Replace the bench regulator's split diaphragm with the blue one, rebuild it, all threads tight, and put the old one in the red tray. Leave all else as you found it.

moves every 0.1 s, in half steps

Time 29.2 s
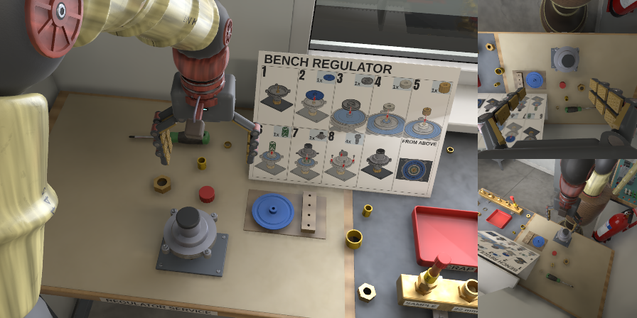C552 R488671380500600499400500505132e466536301

R501496498500500500460
R500492500500502500460
R499484504500504500460
R496488516500512500500
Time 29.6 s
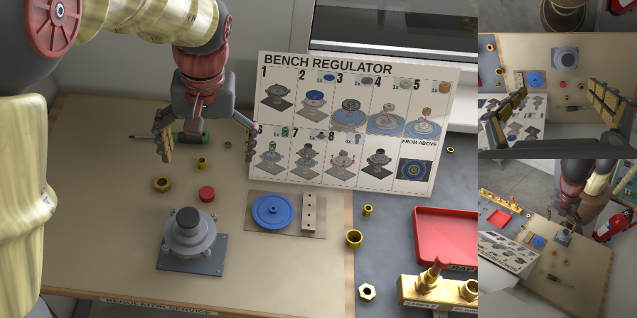C552 R488669381500600499400500508124e466536301

R493506527500520500460
R490528543500530500460
R485544556500538500460
R483554570500548500460
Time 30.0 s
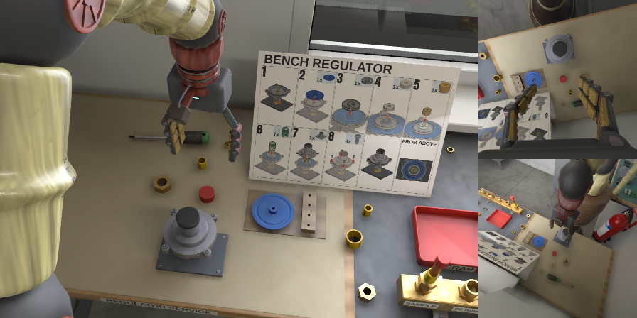C552 R485676391500600498405501531088e467540310

R481560577502554499460
R480564581502558501466
R481566583502560501500
R481566583502560501500
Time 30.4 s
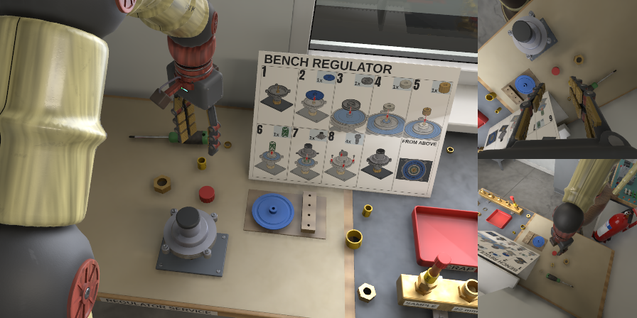C552 R481690408500600498425501566052e468550328

R479566583502560501500
R479564583502560501500
R479564585502560499500
R481564585504558499500
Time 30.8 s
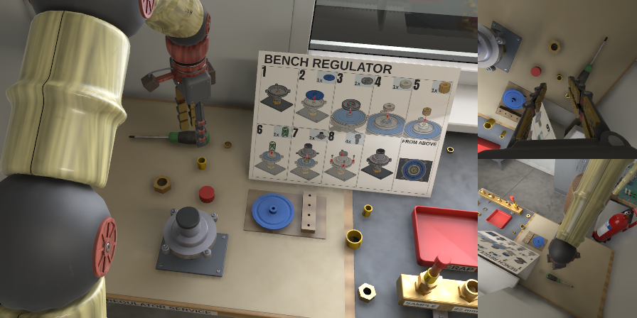C552 R477704426500600498459502591050e467564345

R480564581504558499500
R482558574504554501500
R484550567504548501500
R489542553504538501500
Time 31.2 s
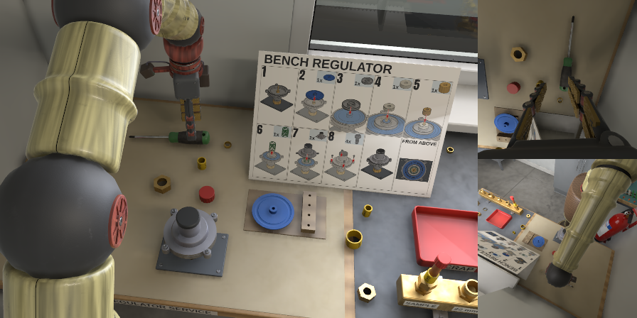C552 R473716441500600499495501600050e466579358

R492536538502528499500
R496528522502518499500
R499520511
R501510502
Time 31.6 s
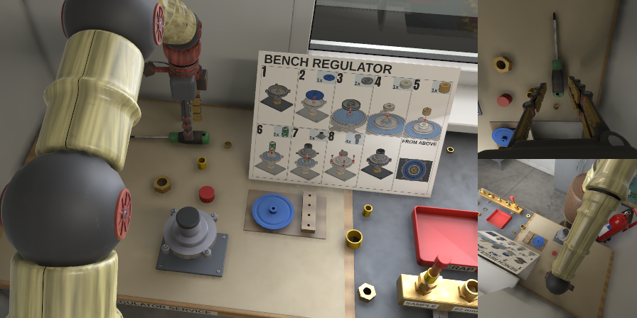C552 R472722446500600499506501600050e465587363

hold
hold
hold
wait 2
R503494497
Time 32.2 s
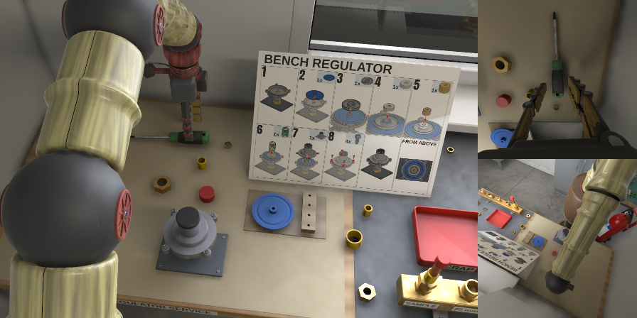C552 R472723446500600500506500600050e465587363

hold
hold
hold
R501496498
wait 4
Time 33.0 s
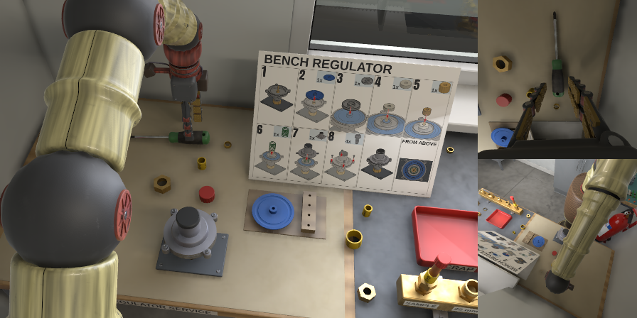C552 R472722446500600500506500600050e465587363

R501512498
R502528499500502500500
R502542499
R502542499
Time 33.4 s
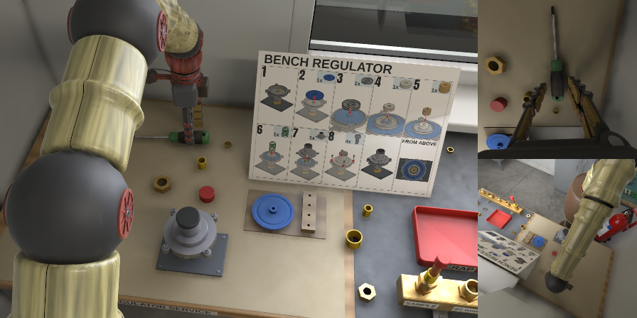C552 R472729446500600500506500600050e466590365

R501534496
R501518498
hold
hold
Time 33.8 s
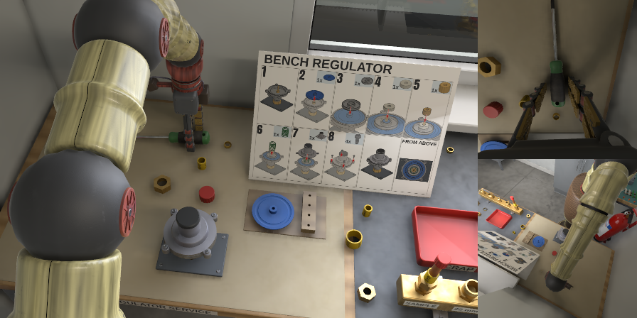C552 R472733446500600500506500600050e466594366

R501496498501500502477
R501498498
R501500498500500500500
hold
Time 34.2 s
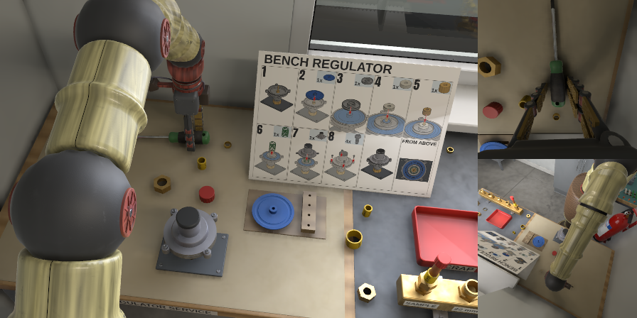C552 R472733446500600500506500600042e466594367

hold
hold
hold
hold
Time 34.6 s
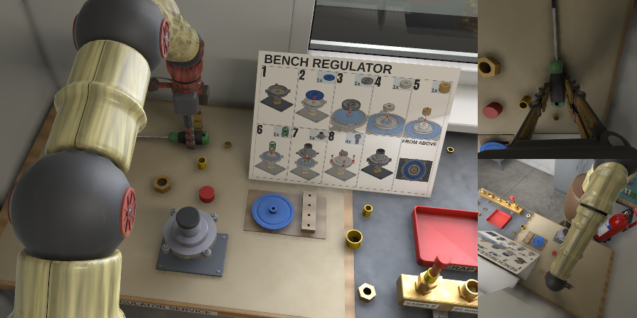C552 R472733446500600500506500600032e466594367

R501496498500500500494
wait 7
R503476495
R507458488501500498500
R516444470500500494500
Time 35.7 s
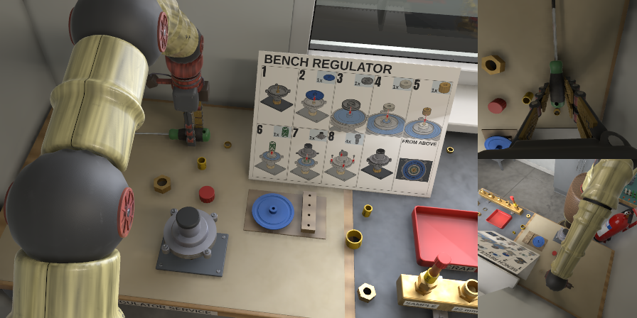C552 R473728445501600500506500600032e466591365

R524444449499502488500
R536440431497502482500
R543436419496502480500
R547436411496502478500
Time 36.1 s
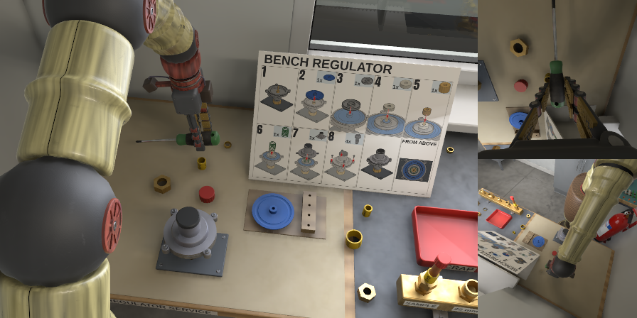C552 R480716430513599499507500600032e465577356

R548434409497502476500
R548434409497502476500
R548434409495502476500
R550434408495502476500
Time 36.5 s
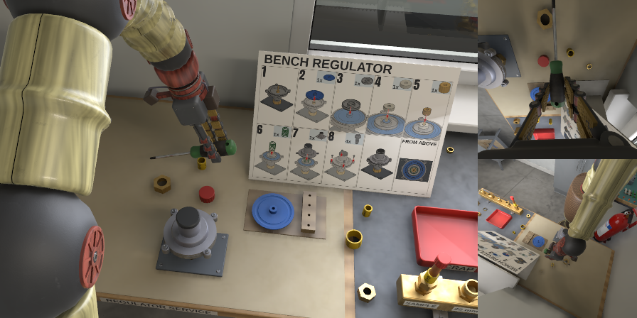C552 R490704412529596498508500600032e464563342

R550436408495502476500
R548434409495502476500
R547434407495502475500
R548432409496502474500
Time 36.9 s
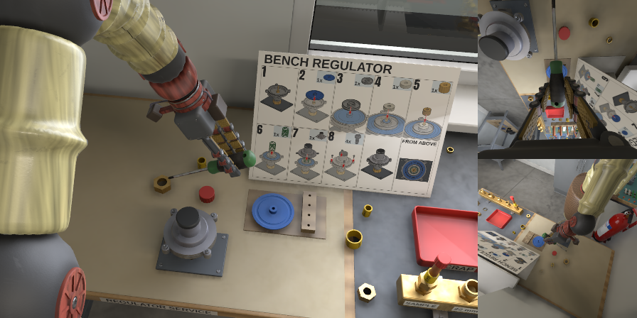C552 R499691394544590496509500600032e463552328

R547434407497502476500
R546434409497504476500
R545436412495504476500
R541442421496502480500
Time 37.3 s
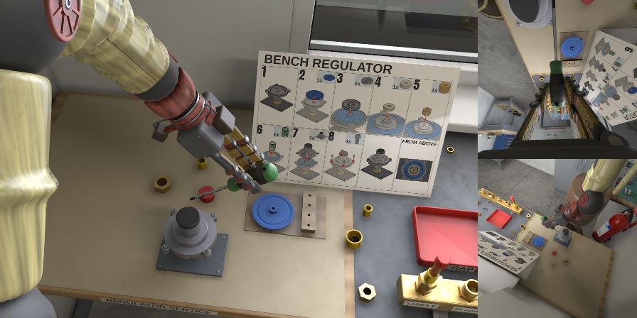C552 R508678376558581494510500599032e462544312

R536452433497502482500
R530472445497502484500
R523494458497502488500
R515522473498502492500
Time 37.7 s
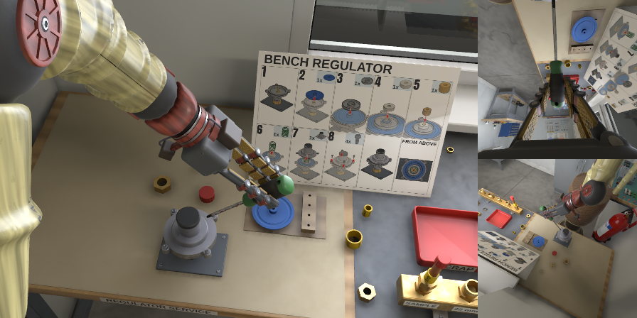C552 R514674366565576493511500599032e461541304

R508544485e505520538
R502552493e505524544
R499544498e503520539
R493530498e500516527
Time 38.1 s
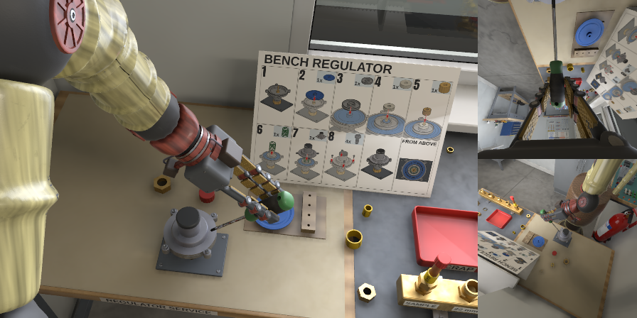C552 R514685365566575492512500599032e462546311

R487514498e497508518
R489504497
hold
R492496500500498506500
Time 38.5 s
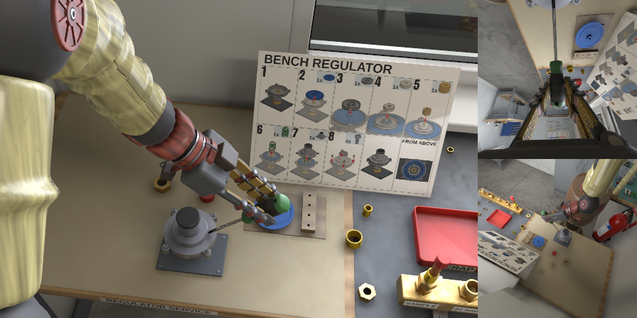C552 R513686365566575492512500599032e462546313

R486490502502498512500
R475480501502500520500
R468474499504500528500
R461472501504500534500
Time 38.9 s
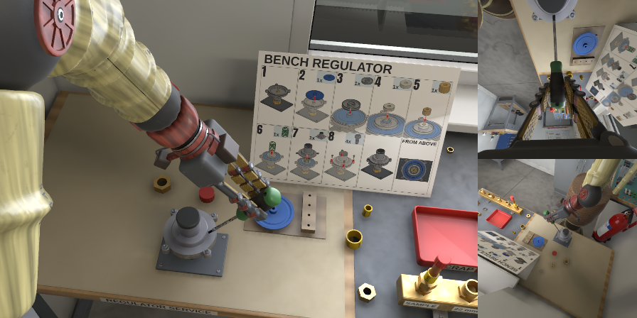C552 R508682365555584494512499599032e462542307

R459472502502500535500
R456472505502498535500
R454476505504498534500
R454480505506500536500
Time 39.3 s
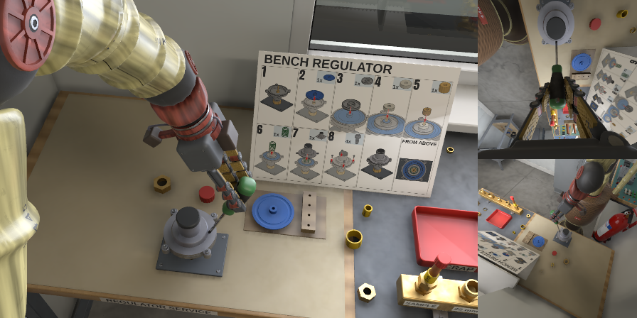C552 R500677366533594496511501599031e463537299

R454484505506502536500
R456486505506502534500
R457490504505500532500
R464492504506500527500
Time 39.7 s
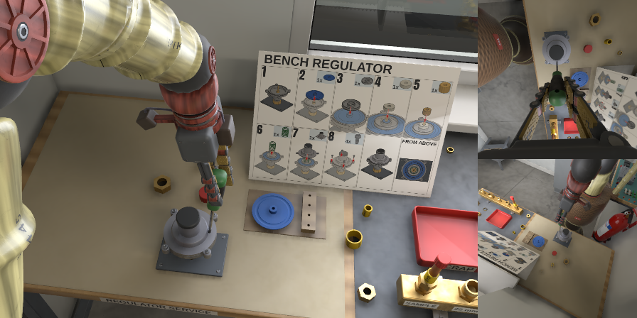C552 R491674368511599498511500599031e464534295

R471494500505500524500
R481494499503500518500
R487494500501500512500
R494494500500500508500
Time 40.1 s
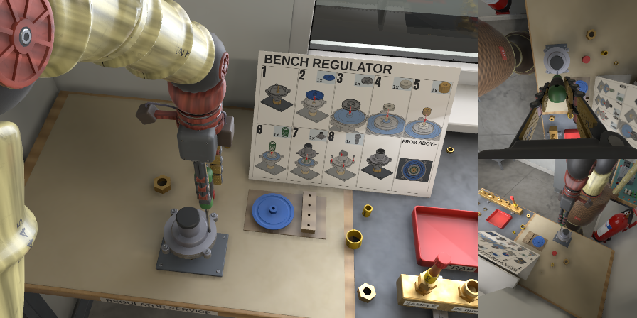C552 R487674368501600500511500599031e465534294

hold
R499496498
R499496498500500500490
hold
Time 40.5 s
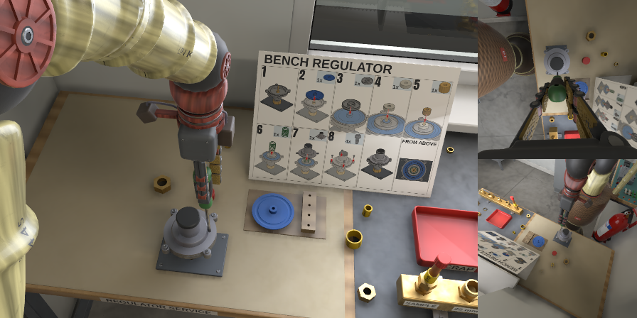C552 R487674368500600500512500599031e465534294

hold
R501498498
hold
hold
R501496498
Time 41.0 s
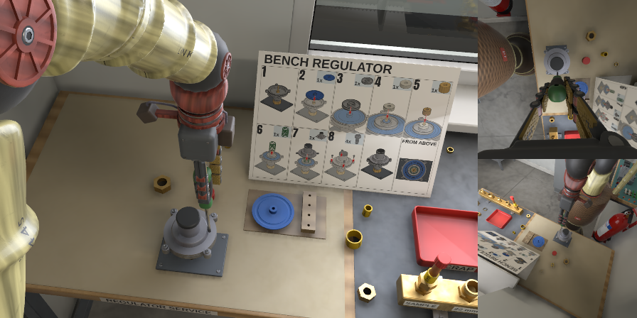C552 R487674368500600500512500599030e465534294

R503496497
R505496496
hold
hold
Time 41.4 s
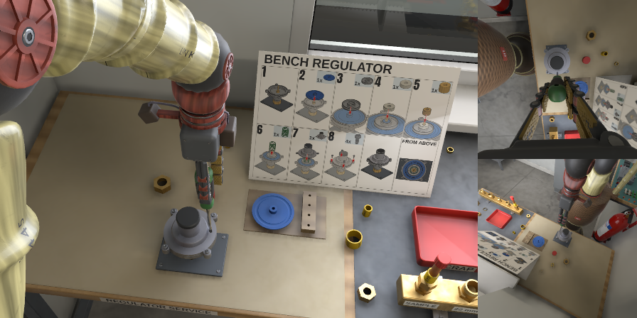C552 R488674368500600500512500599030e465534294

hold
R499498498
R499502498
R501504498
R501504498
R501496498
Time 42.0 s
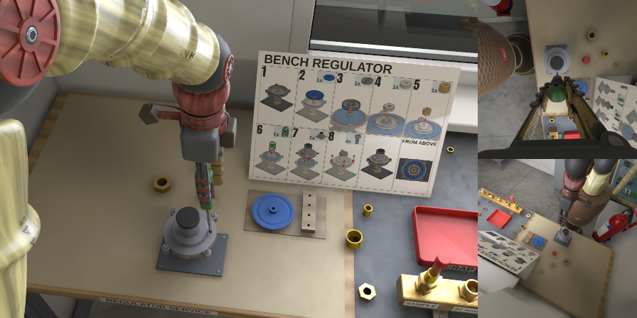C552 R488675368499600500512500599030e466534295

hold
hold
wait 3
R501484498502500499500
R503474497
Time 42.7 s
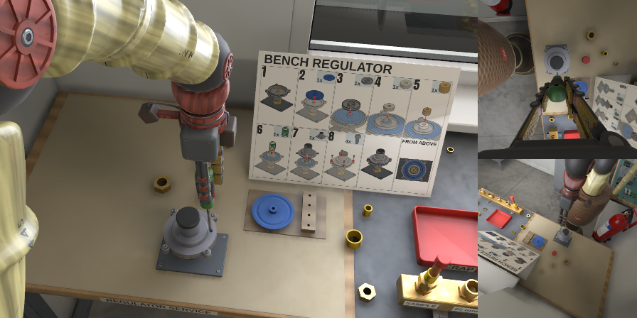C552 R488673368500600500511500599030e465534294

R503474497
R504486499500506500500
R514492506500538500500
R525496515498574501500
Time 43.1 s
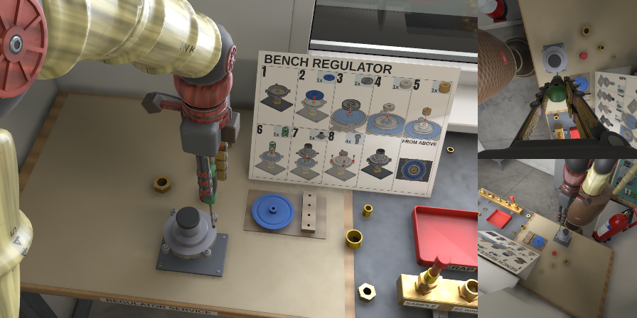C552 R490671369500600500528500596030e465533292

R518498526500594500500
R503500532500598500500
R490498530500598500500
R487498520501592502500
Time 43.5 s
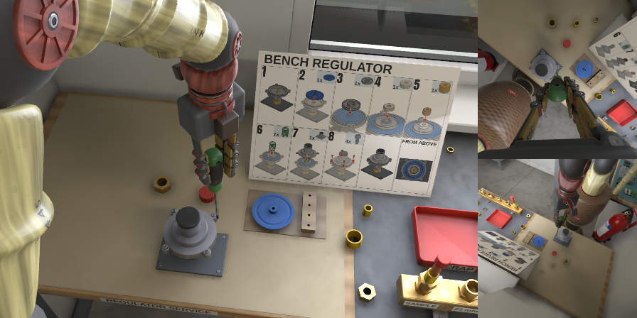C552 R490671375500600499583500556030e467535298

R493498511502560501500
hold
hold
hold
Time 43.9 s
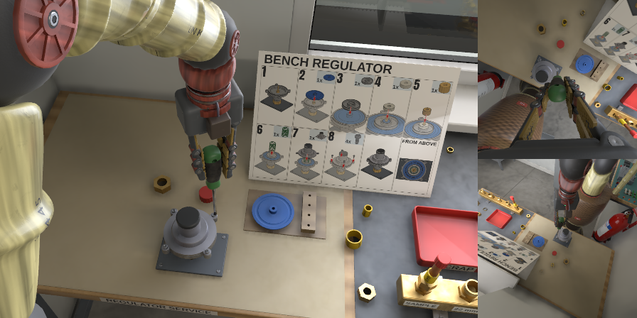C552 R490671376500600500592500540030e467535298

hold
hold
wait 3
R495502506
R491508511499502498500
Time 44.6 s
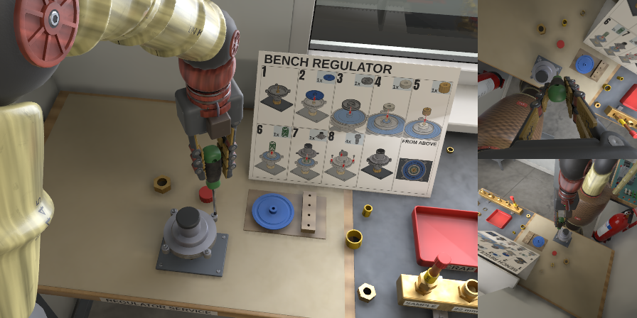C552 R489671377500600500592500540030e467535299

R493508511
R497506503500500500500
R499502498
R501504496
